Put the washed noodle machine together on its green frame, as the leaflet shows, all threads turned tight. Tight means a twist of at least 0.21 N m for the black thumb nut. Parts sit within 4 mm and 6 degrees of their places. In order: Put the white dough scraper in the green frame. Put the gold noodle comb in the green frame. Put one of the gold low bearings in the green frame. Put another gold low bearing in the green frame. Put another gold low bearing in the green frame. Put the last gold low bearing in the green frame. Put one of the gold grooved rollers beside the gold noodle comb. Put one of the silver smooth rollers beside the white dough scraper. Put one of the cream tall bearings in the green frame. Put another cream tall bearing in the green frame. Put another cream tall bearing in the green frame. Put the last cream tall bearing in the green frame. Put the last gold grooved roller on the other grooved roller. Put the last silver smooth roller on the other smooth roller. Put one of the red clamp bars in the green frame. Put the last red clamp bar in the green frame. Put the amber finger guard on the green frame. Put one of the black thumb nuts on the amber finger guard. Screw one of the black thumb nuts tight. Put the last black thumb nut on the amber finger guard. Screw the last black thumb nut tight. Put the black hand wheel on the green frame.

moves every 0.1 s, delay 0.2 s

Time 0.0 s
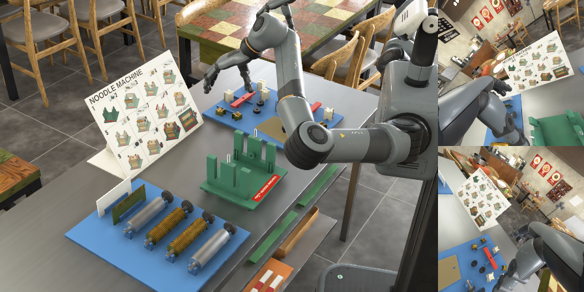C536 R554705702499600500403499523096t517487622i529606624m506607625r482607621e666677701 L512702593500600500598501478096t517513622i529394623m506393625r482393621e555691505

hold
B500500503
B500500511
B500500522
L500500498 B500500534
R499499498 B500500544
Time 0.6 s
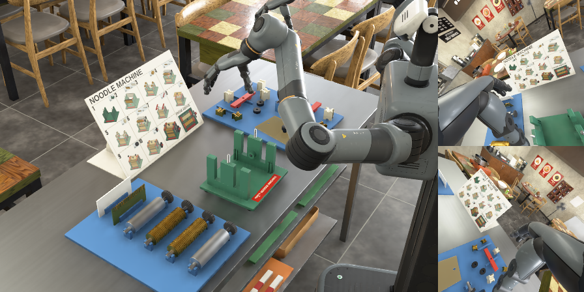C536 R552705700499600500402499521096t517487622i529606624m506607625r482607621e665677701 L512702591499600500598501480096t517513622i529394623m506393625r482393621e556691504

R499499497 B500500552
R499500498 B500500559
L500500499 B500500566
B500500572
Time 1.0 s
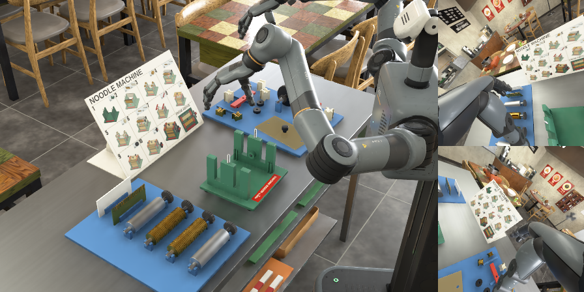C536 R536705684499600500400499507096t517487622i529606624m506607625r482607621e650677701 L512702570500600500600500494096t517513622i529394623m506393625r482393621e567691493

B500500576
B500500578
B500500579
B500500578
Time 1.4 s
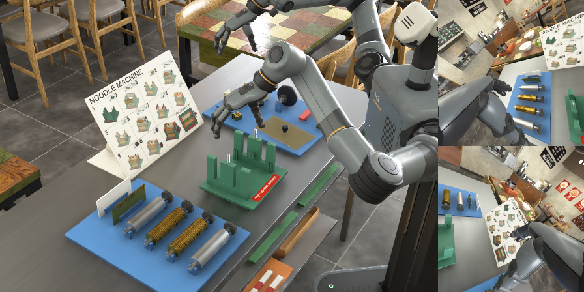C536 R516705656500600500401500485096t517487622i529606624m506607625r482607621e624678698 L518702539500600500599500516096t517513622i529394623m506393625r482393621e588691476

L501499500 B500500576
B500500573
B500500568
B500500561
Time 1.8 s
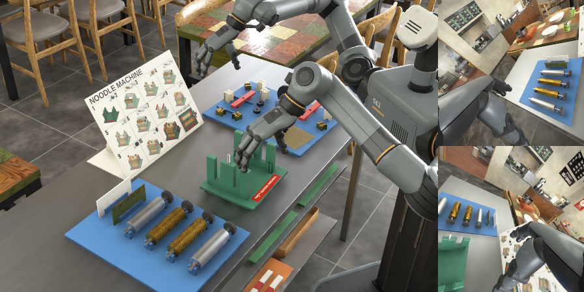C536 R503705621500600500407500462096t517487622i529606624m506607625r482607621e597678688 L532702508499600500592500538096t517513622i529394623m506393625r482393621e615691463

L500500501 B500500553
B500500544
B500500534
B500500524
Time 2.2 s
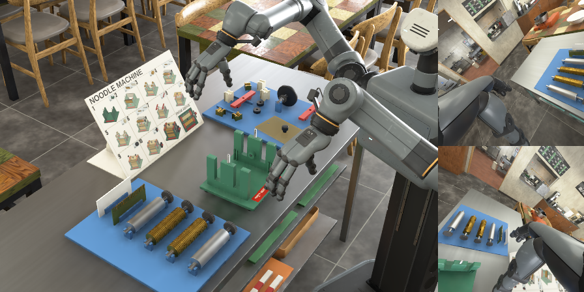C536 R498705593500600500416500446096t517487622i529606623m506607625r482607621e578678675 L547702487499600500584500554096t517513622i529394623m506393625r482393621e638691458

R500500502 L499500502 B500500513
R500500503 B503500504
B513500500
B528500499
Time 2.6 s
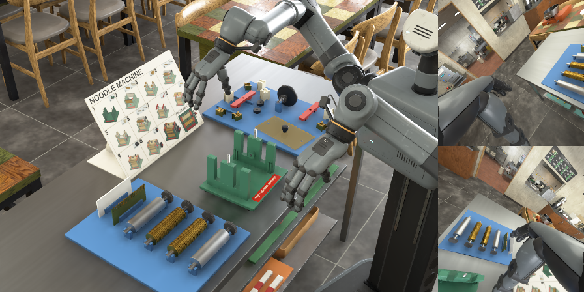C536 R498705584500600500419500441096t517487622i529606623m506607625r482607621e571677668 L553702481499600500580500560096t517513622i529394623m506393625r482393621e648691457

B541500500
B549500500
B550500501
B543500501
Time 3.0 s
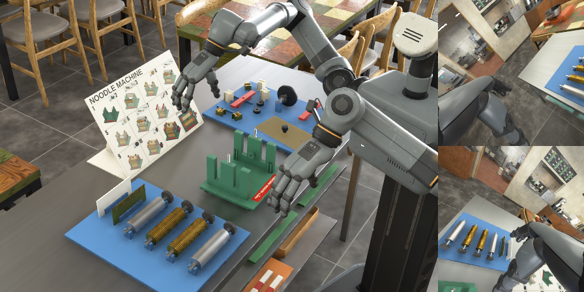C536 R487705576499600499419499441096t517487622i529606623m506607625r482607621e563677662 L542701474499600500580501560096t517513622i529394623m506393625r482393621e639691451

L503497503 B531500500
B515500499
B503500496
B499500489
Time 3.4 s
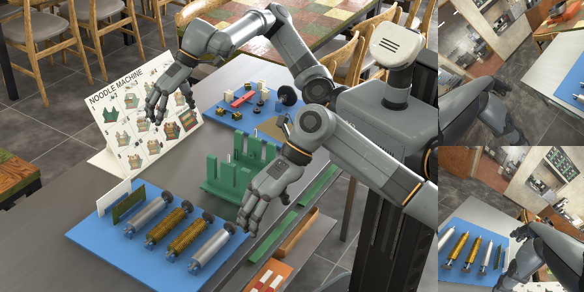C536 R472705565500600500419500441096t517487622i529606623m506607625r482607621e548677651 L527702462500600500580500560096t517513622i529394623m506393625r482393621e624691440

B499500478
L498501500 B500500467
B500500459
R499500502 B500500451
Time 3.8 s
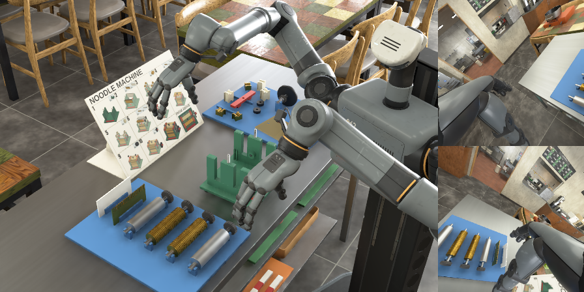C536 R474705573499600500417499445096t517487622i529606623m506607625r482607621e550677653 L525701468499600500583501556096t517513622i529394623m506393625r482393621e620691439

L501499502 B500500444
B500500437
L500499501 B500500432
B500500427
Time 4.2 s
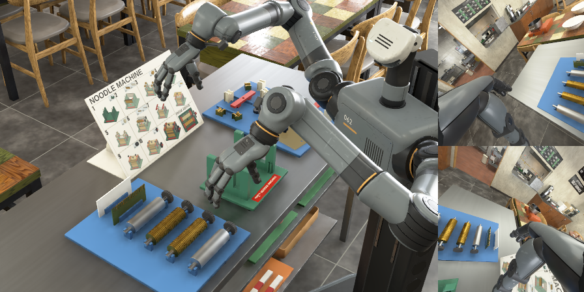C536 R477705597500600500409499458096t517487622i529606623m506607625r482607621e564677664 L510702486499600500591500542096t517513622i529394623m506393625r482393621e601691442

R500501501 B500500424
L501500501 B500500421
B500500420
B500500420
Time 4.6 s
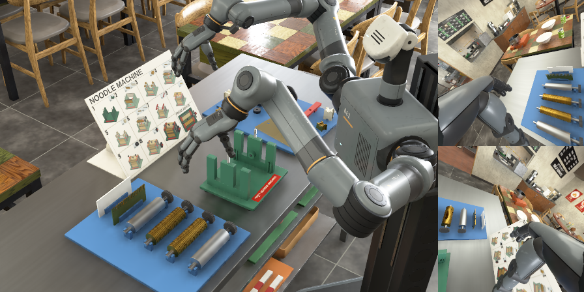C536 R488705631500600500402500480096t517487622i529606623m506607625r482607621e588677675 L495702514500600500598500521096t517513622i529394623m506393625r482393621e576691451

L500500500 B500500421
B500500423
B500500427
B500500432
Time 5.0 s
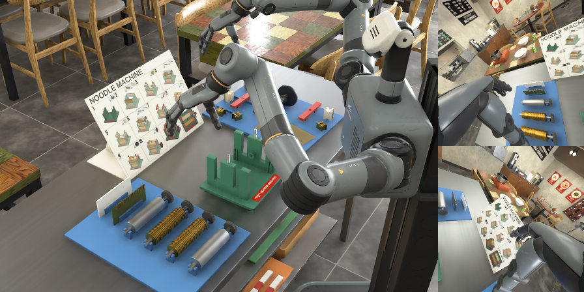C536 R509705663499600500400499504096t517487622i529606623m506607625r482607621e616677682 L488702548500600500600500497096t517513622i529394623m506393625r482393621e550691468

B500500438
B500500445
R499499499 L500500498 B500500453
B500500461
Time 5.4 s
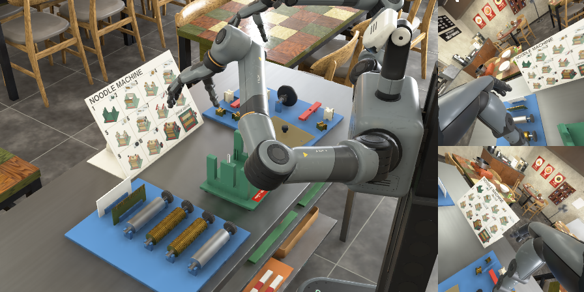C536 R531705685499600500403499524096t517487622i529606623m506607625r482607621e641677682 L488702577500600500597500477096t517513622i529394623m506393625r482393621e531691487

R499500499 B500500470
B500500479
B500500489
R499500498 L499500498
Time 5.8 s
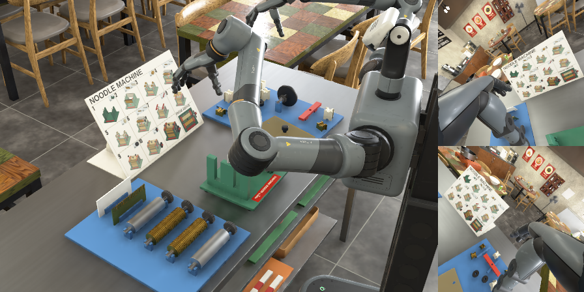C536 R545705695499600500406499535096t517487622i529606623m506607625r482607621e656677680 L490702593500600500594500466096t517513622i529394623m506393625r482393621e523691499

hold
hold
hold
hold
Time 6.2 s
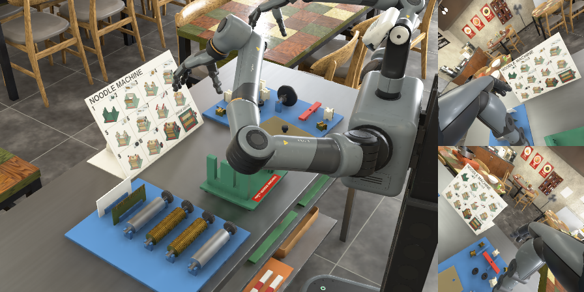C536 R546705696499600500407499536096t517487622i529606623m506607625r482607621e658677680 L490702594500600500594500465096t517513622i529394623m506393625r482393621e521691501

R502505498500504500500 L490509496500501500500t500498501i500502501m500502500r500502500
R504511494500508500500 L478520490500502500500t500493502i499507501m500508500r501508500
R505515491500512500500 L469529485500504500500t500489501i499511501m500512500r501512500
R506518489500514500500 L464533483500504500500t500489501i499512500m500512500r501512500
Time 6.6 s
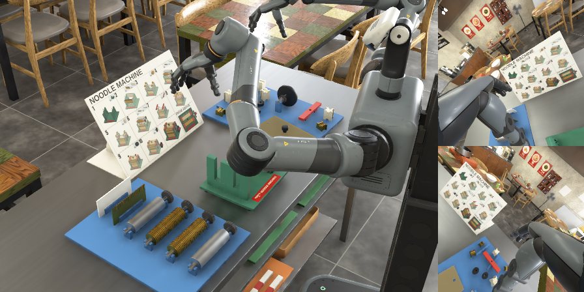C536 R547707695499600500408499540096t517487622i529606623m506607625r482607621e658677679 L487704593500600500593501464096t517512622i529395624m506394625r482394621e522692500

R507519490500514500500 L462535483500504500500t500488500i499511500m500512500r501512500
R507518491500514500500 L462536484500504500500t500489500i499512500m500512500r501512500
R506514494500511500500 L462535484501504500500t500488500i499512500m500512500r501512500
R504509496500507500500 L462535484501505500500t500488500i499512500m500512500r501512500
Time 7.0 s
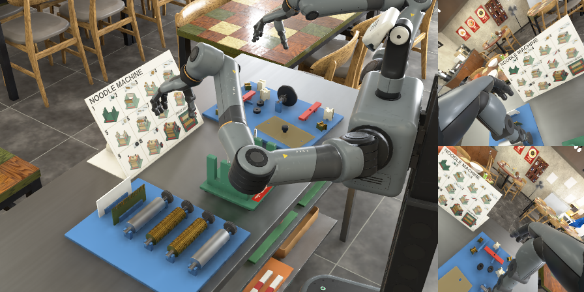C536 R550714691499600500418499557096t517487622i529606623m506607625r482607621e661672674 L471719586500600500591500458071t517497624i527410625m506410625r484410621e522700494

R502505497 L462536483500505501500t500489500i499512500m500512500r501512500e501511496
R501501499500501499500 L462536483500504501500t500490500i499512500m500512500r501512500
L462534483500504500500t500491500i500505500m500511500r501507500
R500500500500500500500 L462535484500504500500t500491500i499505500m500505500r500505500
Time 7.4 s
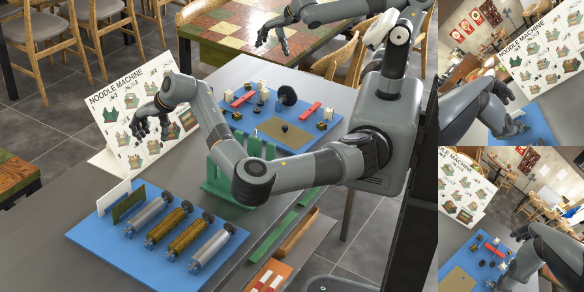C536 R551718689499600500424500565096t517487622i529606623m506607625r482607621e662671672 L454735578500600500588500452042t517484624i526426625m506425625r485425621e523706491

L461536484501504501500t500498499r500503500
L462535484501504501500t501487497i499512498m500504499
L463535484500504501500t500498500i500502500m500501500
L466534486500504501500t500491499i500504499m500503499r500501500
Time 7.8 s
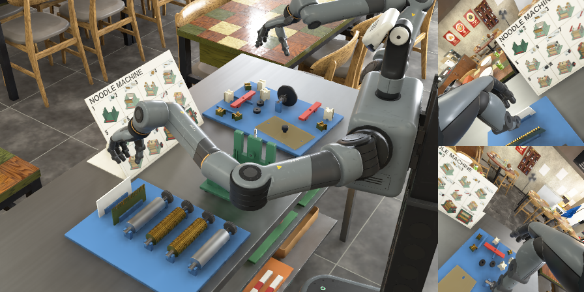C536 R551718689500600500424500565096t517487622i529606623m506607625r482607621e662671673 L437751571501600500584499446027t517475623i525432625m506432625r486432621e522712494

R500500501 L475529490t499503501i500496500m500499500
L486522495500501501500i500497500
L494511498
hold
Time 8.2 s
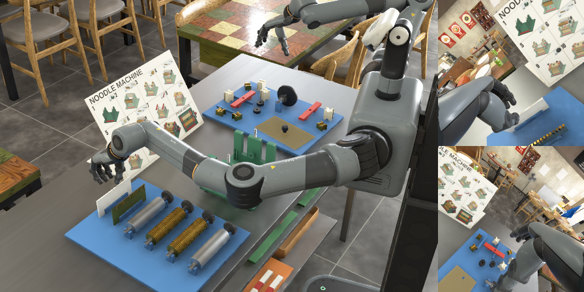C536 R551718689500600500424500565096t517487622i529606623m506607625r482607621e662671673 L424765566500600500582500442018t517470623i525436624m506434624r486433621e519718502

hold
L500499500500500500500
L500500500
L501501501
L502509502
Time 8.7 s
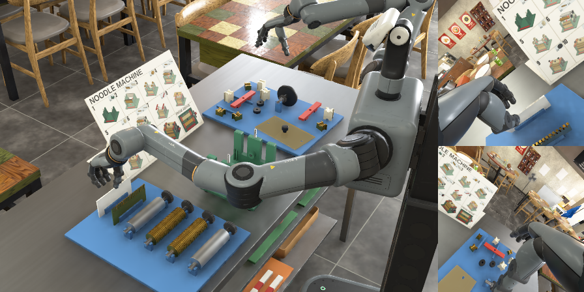C536 R551718689500600500424500565096t517487622i529606623m506607625r482607621e662671673 L423766565500600500581500442022t517472623i525434624m506433624r486433621e519720504

L504517503500499500500
L504521503e500505500
L502521502
L500517500
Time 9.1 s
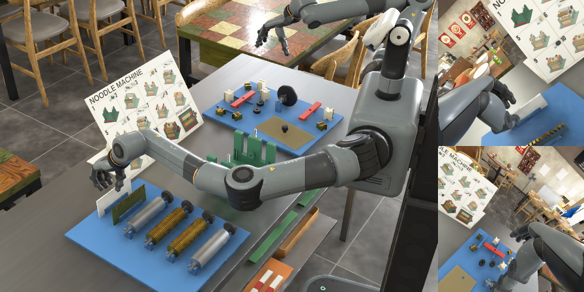C536 R551718689500600500424500565096t517487622i529606623m506607625r482607621e662671673 L424772566500600500582500443022t517472623i525434624m506433624r486433621e519721504

L501514500
L501507500
L500502500
hold
